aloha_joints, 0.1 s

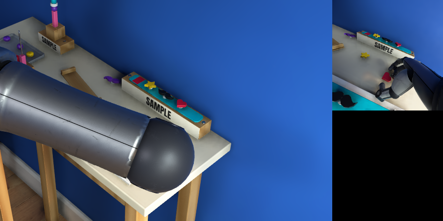R joints 72 66 62 111 -2 23 -53, 445 -142 801, 5 50 -87, 100 -9 0, 26, tips 13 12 90, 13 66 91, 5 37 62, -8 34 55. Torso joints 818. Base. Camera -167 -721 1612, 58 49 -65, 68 -73 6
[1.251, 1.153, 1.082, 1.943, -0.038, 0.393, -0.930, 0.33, 0.013, 0.012, 0.090, 0.013, 0.066, 0.091, 0.005, 0.037, 0.062, -0.008, 0.034, 0.055, 0.818, 0.000, 0.000, 0.000]

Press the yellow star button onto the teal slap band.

[1.260, 1.158, 1.077, 1.949, -0.031, 0.394, -0.936, 0.33, 0.013, 0.012, 0.091, 0.014, 0.067, 0.091, 0.005, 0.037, 0.061, -0.008, 0.034, 0.055, 0.818, 0.000, 0.000, 0.000]
